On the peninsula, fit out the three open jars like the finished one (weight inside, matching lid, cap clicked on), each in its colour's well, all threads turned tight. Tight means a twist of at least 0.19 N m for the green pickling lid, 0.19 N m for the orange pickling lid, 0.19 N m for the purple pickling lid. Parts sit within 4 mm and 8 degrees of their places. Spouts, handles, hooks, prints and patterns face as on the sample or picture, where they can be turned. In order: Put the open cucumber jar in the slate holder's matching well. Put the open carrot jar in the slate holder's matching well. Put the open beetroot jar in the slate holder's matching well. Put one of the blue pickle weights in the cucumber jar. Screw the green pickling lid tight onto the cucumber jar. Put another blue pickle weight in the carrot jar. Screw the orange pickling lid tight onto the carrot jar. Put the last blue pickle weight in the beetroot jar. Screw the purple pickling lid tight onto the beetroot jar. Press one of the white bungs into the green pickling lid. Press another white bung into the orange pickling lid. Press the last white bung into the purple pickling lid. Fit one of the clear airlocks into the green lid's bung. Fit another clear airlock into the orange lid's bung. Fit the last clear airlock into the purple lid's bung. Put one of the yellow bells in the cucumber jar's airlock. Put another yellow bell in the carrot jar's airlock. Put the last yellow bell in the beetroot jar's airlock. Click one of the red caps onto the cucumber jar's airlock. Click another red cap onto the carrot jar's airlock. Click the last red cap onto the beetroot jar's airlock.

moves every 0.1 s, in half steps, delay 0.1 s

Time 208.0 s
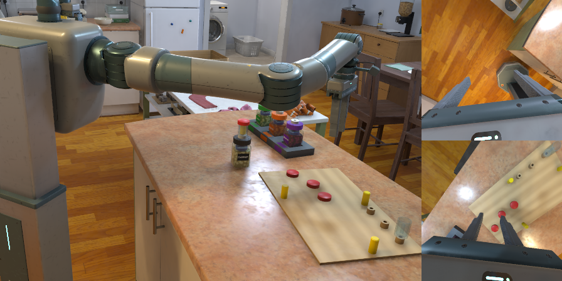C522 R604620567504600497442500418050e544568510 L359590695500600500591500459128e280508668

R545524357
R546526359
R544528360498498496500
R546528359
R543528358496496497500
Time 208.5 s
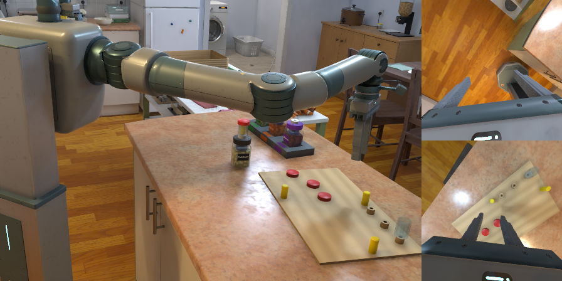C522 R614626539506600497444500417050e538571498 L359590695500600500591500459128e280508668

R546530359
R546532359496496497500e492508489
R546534360497498495500 Le504496500
R544538360497498495500
R542540365
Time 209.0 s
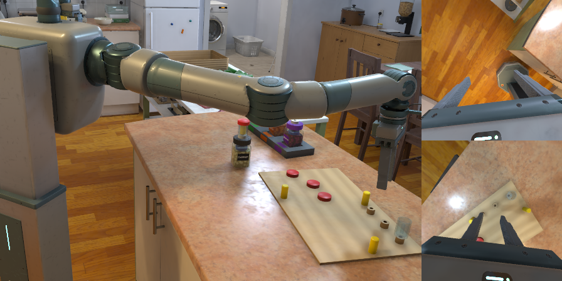C522 R623633510507600495446500416050e536572494 L359590695500600500591500459128e280508668

R535546382498498496500
R530544407
R519530441
R509514470
hold
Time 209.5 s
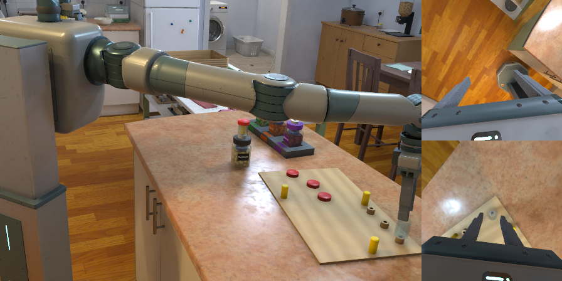C522 R630642490508600495447500415050e539572500 L359590695500600500591500459128e280507668

hold
hold
hold
R498518501
R498538501
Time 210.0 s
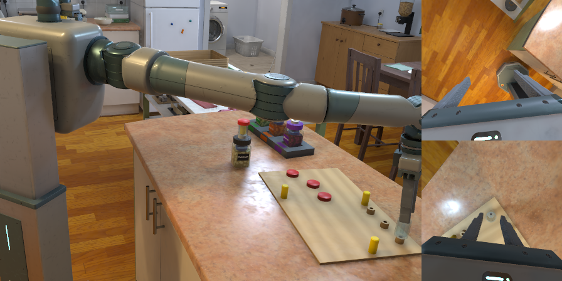C522 R630642489509599495446500416050e539572500 L359590695500600500591500459128e280507668

R498548501
R498542501
R497526499
Re499510503
hold
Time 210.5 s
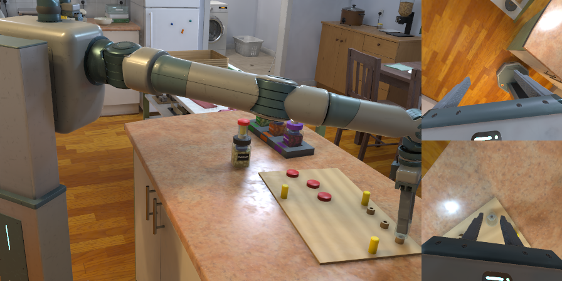C522 R630651490509599494446500416050e540573502 L359590695500600500591500459128e280507668

R496498500500500500460
R496496500500500500460
R496498500500500500467
hold
R497492499
R497468499
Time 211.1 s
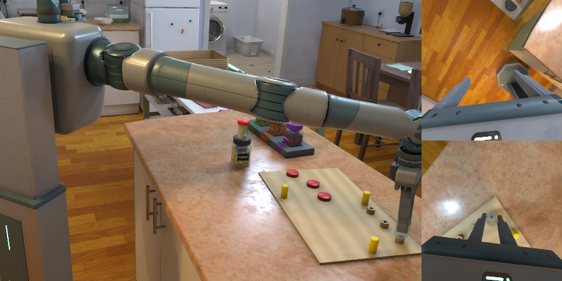C522 R630651490509599495446500416032e540574502 L359590695500600500591500459128e280508667

R496436502
R492402511
R488382524
R477384555
R468400585e486498473 Le501500502
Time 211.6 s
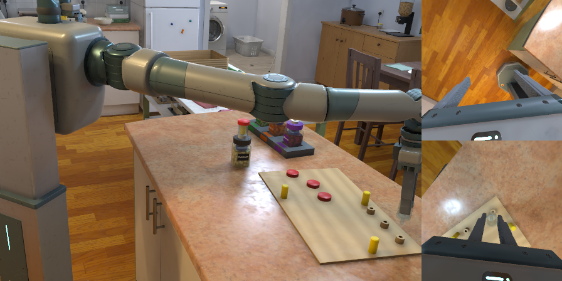C522 R630636492509599495447500415032e539572499 L359590695500600500591500459128e280508667

R460422613
R456438627
R453452633
R451460639
R450466641
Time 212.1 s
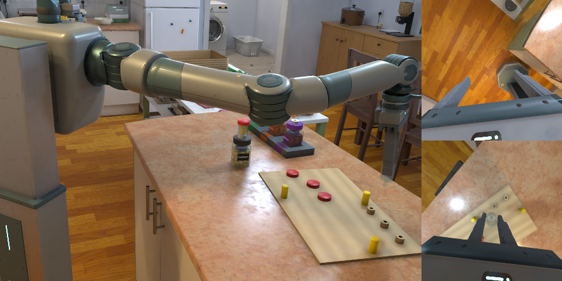C522 R622622515509599494446500416032e536571495 L359590695500600500591500459128e280508667

R450470641
R450474641
R450478641
R450480641
R450482641
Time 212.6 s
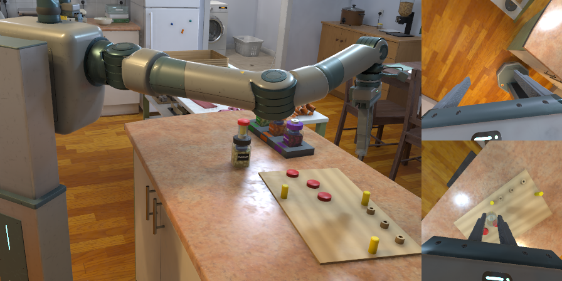C522 R613617544509599494446500416032e539570499 L359590695500600500591500459128e280508667

R450484641
R450486641
R449488640
R451490639e525482582
R450490641e525480586
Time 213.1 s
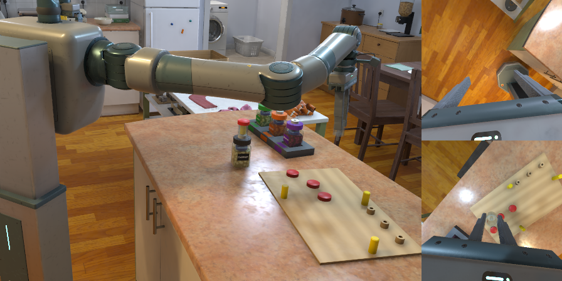C522 R604614573509599494446500416032e545568512 L359590695500600500591500459128e280508667

R452492641e523478592
R450494641e521480595
R449496640e519480601
R450498641
R452502641
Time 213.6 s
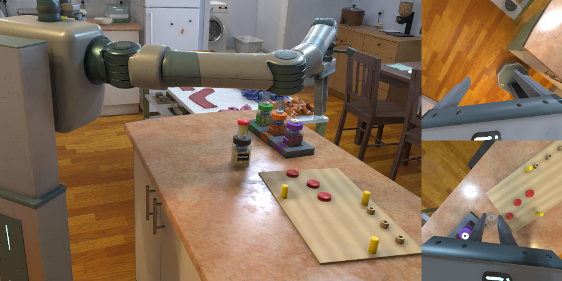C522 R595613602509599494446500416032e550564530 L359590695500600500591500459128e280507668

R452508641
R452514636
R458524617
R465530593
R479522559
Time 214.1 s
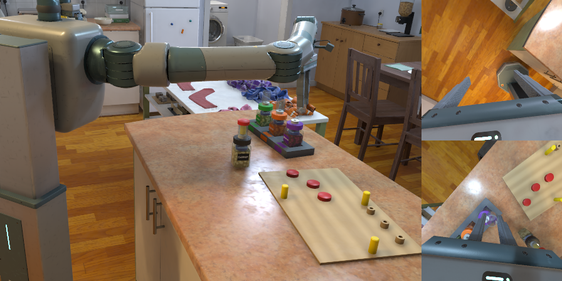C522 R587617629508599494446499416032e551562552 L359590695500600500591500459128e280507668

R487512527
hold
hold
R497498499
hold
